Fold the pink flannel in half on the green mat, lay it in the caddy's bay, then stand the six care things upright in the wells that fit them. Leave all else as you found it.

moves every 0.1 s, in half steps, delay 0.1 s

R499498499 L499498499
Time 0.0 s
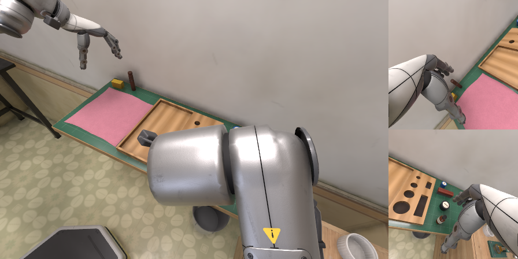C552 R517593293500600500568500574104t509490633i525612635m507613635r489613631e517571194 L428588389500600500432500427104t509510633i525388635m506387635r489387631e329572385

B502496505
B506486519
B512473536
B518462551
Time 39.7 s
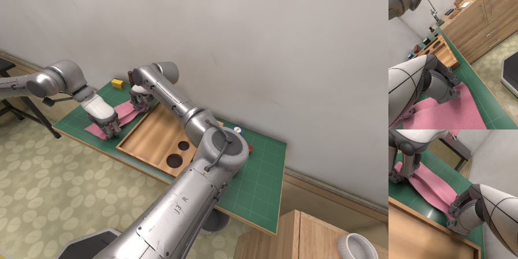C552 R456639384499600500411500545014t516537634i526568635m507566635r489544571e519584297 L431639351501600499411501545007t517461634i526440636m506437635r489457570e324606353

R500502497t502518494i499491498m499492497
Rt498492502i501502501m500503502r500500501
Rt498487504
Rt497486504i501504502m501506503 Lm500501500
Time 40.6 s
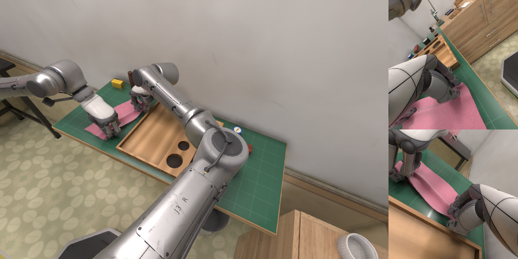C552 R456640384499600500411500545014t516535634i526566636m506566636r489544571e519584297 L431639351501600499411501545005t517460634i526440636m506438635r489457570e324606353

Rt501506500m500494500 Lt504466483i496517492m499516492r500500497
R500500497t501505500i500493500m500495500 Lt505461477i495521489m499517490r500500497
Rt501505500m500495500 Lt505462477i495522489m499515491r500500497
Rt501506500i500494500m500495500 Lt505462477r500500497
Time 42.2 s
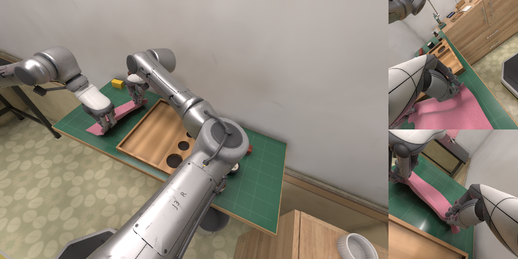C552 R453629386499600500411499545000t517543635i528556636m507555636r489544565e518579299 L430629351501600500411501545000t518454633i527441635m506446632r489454560e324600356

Rt507548473r500501497 Lt505463478
Rt507548473 Lt505463478
Rt507548472m497478486r500501499 Lt505463478
Rt507547473r500501499 Lt505463478
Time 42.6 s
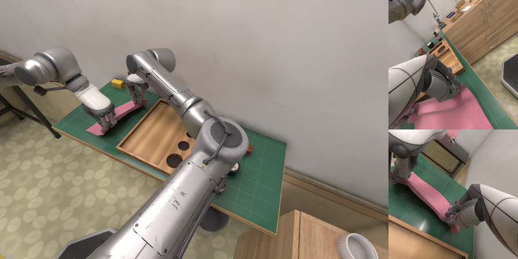C552 R453629386499600500411499545000t517544635i528556636m507555635r489546561e518579299 L430629351501600499411501545000t518454633i527441635m506446632r489454560e324600356

Rt507547473 Lt505463478
Rt507547473 Lt505463478
Rt507547473 Lt505463478
Rt507547473 Lt505463478
Rt507547473 Lt505463478
Rt507547473 Lt505463478
Rt507547473 Lt505463478
Rt507547473 Lt505463478
Rt507547473 Lt505463478
Rt507547473 Lt505463478
Rt507547473 Lt505463478
Rt507547473 Lt505463478
Rt507547473 Lt505463478
Rt507547473 Lt505463478
Rt507547473 Lt505463478
Rt507547473 Lt505463478
Rt507547473 Lt505463478
Rt507547473 Lt505463478
Rt507547473 Lt505463478
Rt507547473 Lt505463478
Rt507547473 Lt505463478
Rt507547473 Lt505463478
Rt507547473 Lt505463478
Rt507547473 Lt505463478
Rt507547473 Lt505463478
Rt507547473 Lt505463478
Rt507547473 Lt505463478
R500492497t507547473 L500492497t505463478
R497472500t507547473e496482504 L499470499t505463478
R492446503t507547473e490466513 L499444499t505463478
R486420506t507547473e486456514 L497418500t505463478
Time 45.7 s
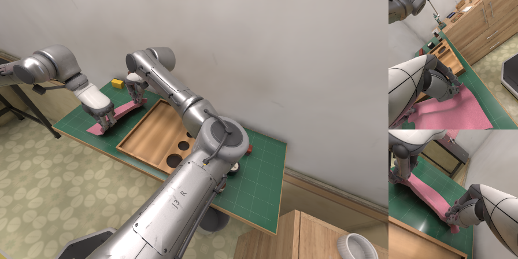C552 R453627386499600500411499545000t517544635i528556636m507554635r489546560e518577299 L430627351501600499411501545000t518454633i527441635m506446632r489454560e324599356

R487406507t507547472e482448518 L503402500t505463478
R506402503t507547472 L521402493t505463478
R531414491500498500500t507547472 L545418483t505463478
R561444479501496501500t507547472 L573450474500498500500t505463478
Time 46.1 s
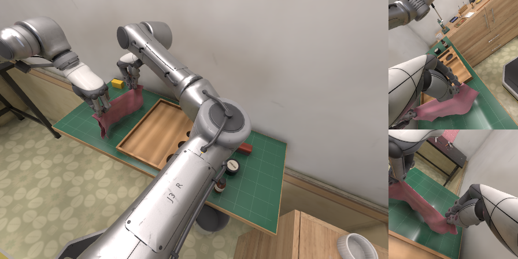C552 R451609388499600500411499545000t517544635i528555636m507554635r489546560e516566301 L431608351501600500411501545000t518454633i527441635m506446632r489454560e328589361

R578480470t507547472 L585484466500496500500t505463478
R569504473t507547472 L571504472t505463478
R544512482t507547472 L544512482t505463478
R518508490499498499500t507547472 L517510491t505463478
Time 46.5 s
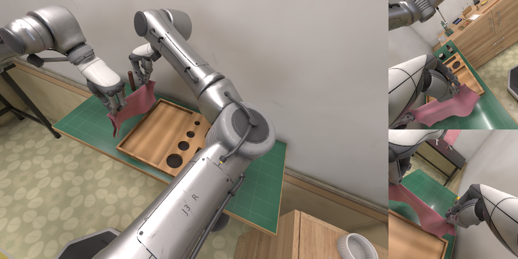C552 R465602383498600501410498544000t517544635i528555636m507554635r489546560e524564295 L447602346500600499410500543000t518454633i527441635m506446632r489454560e344586365

Rt507547472 Lt505463478
Rt507547472 L497500497t505463478
Rt507547472 Lt505463478
Rt507547472 Lt505463478
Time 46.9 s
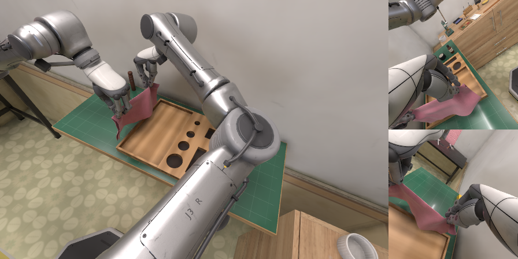C552 R467603382499600501410499543000t517544635i528555636m507554635r489546560e526565294 L449604345501600499410501543000t518454633i527441635m506446632r489454560e347587365

Rt507547472 Lt505463478
Rt507547472 Lt505463478
Rt507547472 Lt505463478
Rt507547472 Lt505463478
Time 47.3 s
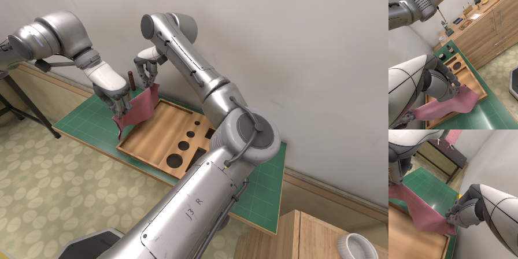C552 R467603382499600501410499543000t517544635i528555636m507554635r489546560e526565294 L449604345501600499410501543000t518454633i527441635m506446632r489454560e347587365

Rt507547472 Lt505463478
Rt507547472 Lt505463478
Rt507547472 Lt505463478
Rt507547472 Lt505463478
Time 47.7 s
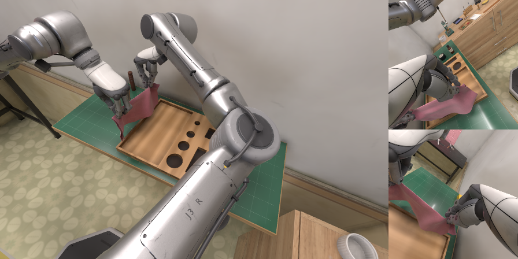C552 R467603382499600501410499543000t517544635i528555636m507554635r489546560e526565294 L449604345501600500410501543000t518454633i527441635m506446632r489454560e347587365

Rt507547472 Lt505463478
Rt507547472 Lt505463478
Rt507547472 Lt505463478
Rt507547472 Lt505463478
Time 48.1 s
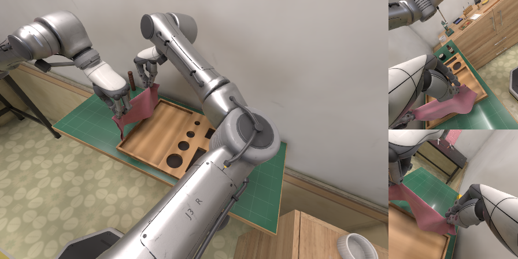C552 R467603382499600501410499543000t517544635i528555636m507554635r489546560e526565294 L449604345501600500410501543000t518454633i527441635m506446632r489454560e347587365

Rt507547472 Lt505463478
Rt507547472 Lt505463478
Rt507547472 Lt505463478
Rt507547472 Lt505463478
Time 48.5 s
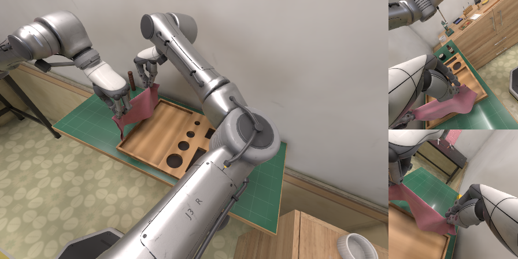C552 R467603382499600501410499543000t517544635i528555636m507554635r489546560e526565294 L449604345501600500410501543000t518454633i527441635m506446632r489454560e347587365

Rt507547472 Lt505463478
Rt507547472 Lt505463478
R496498499t507547472 L496498499t505463478
R479498507t507547472 L479496507t505463478
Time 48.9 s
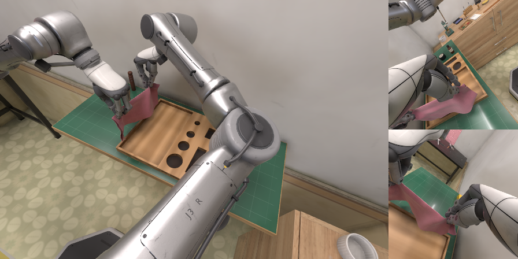C552 R467603382499600501410499543000t517544635i528555636m507554635r489546560e526565294 L449604345501600500410501543000t518454633i527441635m506446632r489454560e347587365

R462500516t507547472e470494527 L462496516t505463478
R459514516t507547472 L462512516t505463478
R473528510t507547472 L476530507t505463478
R513534493t507547472 L514532491t505463478
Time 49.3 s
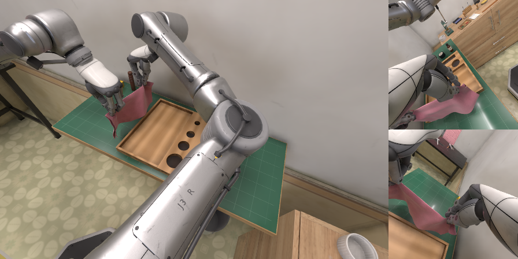C552 R460605385499600500410499543000t517544635i528555636m507554635r489546560e522564298 L442606348502600500410502543000t518454633i527441635m506446632r489454560e340586364

R549524476t507547472 L551522474500500500500t505463478
R569518465t507547472 L569518465t505463478
R569518465t507547472 L569518465t505463478
R564524467t507547472 L562524466t505463478
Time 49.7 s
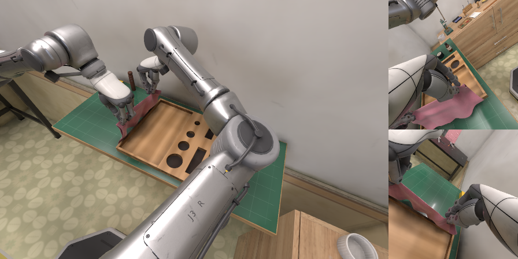C552 R470611381499600501410498543000t517544635i528555636m507554635r489546560e527569293 L453611344501600499410501543000t518454633i527441635m506446632r489454560e347591364

R558534470t507547472e531520466 L558532470t505463478
R554540472t507547472e527516470 L555540473t505463478
R552544473t507547472 L552546473t505463478
R548548474t507547472 L549548473t505463478
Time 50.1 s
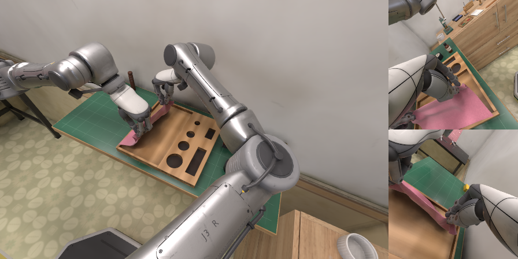C552 R483619375499600501410498543000t517544635i528555636m507554635r489546560e535573285 L465619338501600499410501543000t518454633i527441635m506446632r489454560e359595363

R544550476t507547472 L545550474t505463478
R542552477t507547472 L542550477t505463478
R540550480t507547472 L540550480t505463478
R532542484t507547472 L531542483t505463478
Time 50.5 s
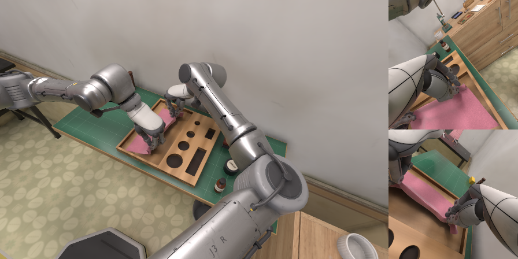C552 R493630370498600501410498543000t517544635i528555636m507554635r489546560e539579278 L475630333501600499410501543000t518454633i527441635m506446632r489454560e368602360

R520532489t507547472 L520532486t505463478
R507516493t507547472 L508518491t505463478
R500504497t507547472 Lt505463478
Rt507547472 Lt505463478
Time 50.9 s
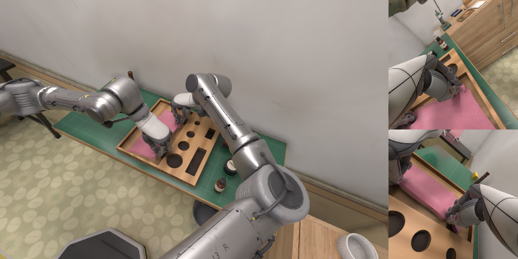C552 R497636368498600501410498543000t517544635i528555636m507554635r489546560e541583275 L479636331501600499410501543000t518454633i527441635m506446632r489454560e373606357

Rt507547472 Lt505463478
Rt507547472 Lt505463478
Rt507547472 L499498499t505463478
R496496499t507547472 L497498500t505463478
R494496500t507547472 Lt505463478
R494498500t507547472 Lt505463478
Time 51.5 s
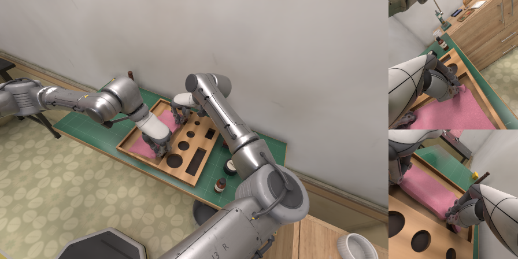C552 R497636368499600501410498543000t517544635i528555636m507554635r489546560e541583275 L479636331501600499410501543000t518454633i527441635m506446632r489454560e373606357

Rt507547472 Lt505463478
Rt507547472 Lt505463478
Rt507547472 Lt505463478
Rt506544475i492478489m498482488r500500501 Lt504466481i494521491m499511494r500500501
R499496499t502524488i496495497m499495494r500498504 Lt501483491i497509495m500501498r500502504
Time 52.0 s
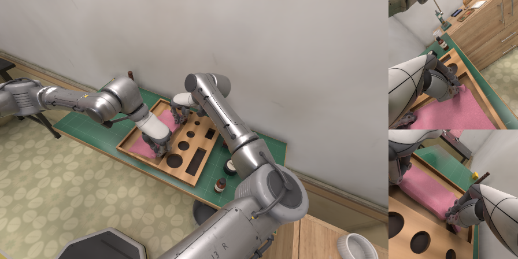C552 R496636369499600501410498543000t517544635i528555636m507554635r489546560e541583275 L479636331501600499410502543000t518454633i527441635m506446632r489454560e372606357

R499494499t499497497i499509499m500511499r500499507 L497494500t498506500i499494499m500488502r500501507
R497492500t498485499i500515500m500517500r500498509 L497492500t497516502i499487500m499483504r500502509
R506490497t497482500i499516500m501517502r500498507 L504490496t497520502i499487500m500483504r500502507
R521488490i499510500m501510502 L521488490t498514502m500491502r500501504
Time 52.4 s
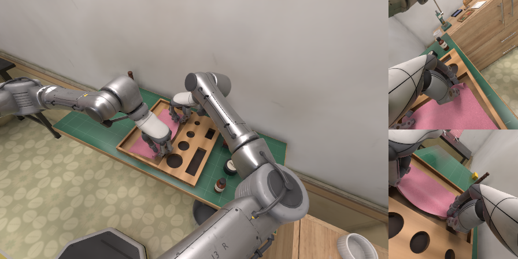C552 R496635369499600501410499543013t517538633i526567636m506567634r489544568e541582275 L479635331501600499410502543014t516463633i526433635m507433635r489456569e372606357

R533478487t499495500i499502499m500502500r500500502 L533478487t499504500i499497500m500498500
R531460486m500499500 L531458486i500499501
R520444489e507468499 L520444489m500501500
R506442494t500501500e503468503 L507444493
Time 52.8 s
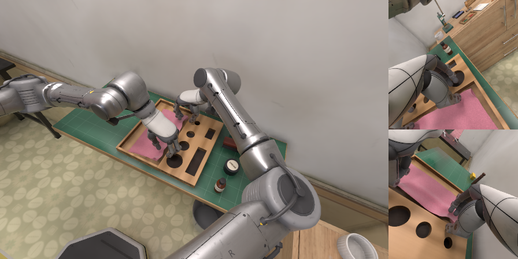C552 R503629366499600501410498543027t515529634i525572635m507572635r489544571e543580272 L485629329501600499410501543027t515471634i525428635m507428635r489456571e379603357

R499458499e499476507 L499458499
R496480499e496490510 L497480500
R499494499e494502511
L499498499
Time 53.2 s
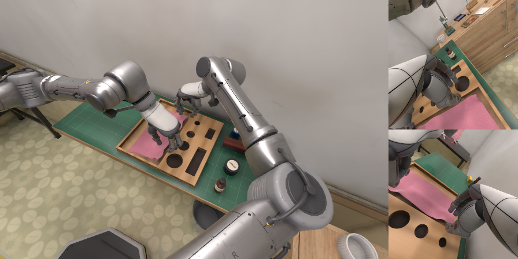C552 R503622366499600501410499543026t515530634i525572635m507572635r489544572e544574272 L486622329501600499410501543026t515471634i526428636m507428635r489456571e381598359

hold
R507498496t499496500i501504500m500504500 L492496509
R531498494500504500500t499492500i501507500m500508500 L480490528501498499500
R558498493499508499500t498490500i500510500m500510500 L469484554504498499500
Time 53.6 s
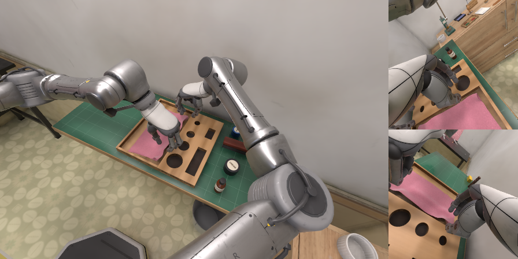C552 R505622366499600501410498543030t515528634i526574635m507574635r489544572e544575272 L485622330501600500410502543026t515471634i526428636m507428635r489456571e381598359

R582498489499512499500t498489500i500511500m500511500 L458480574504500499500
R596496486500514500500 L451476586504500499500
R603494484500514500500e511490480 L449476591506500497500
R603496484499514499500 L449474593507500499500
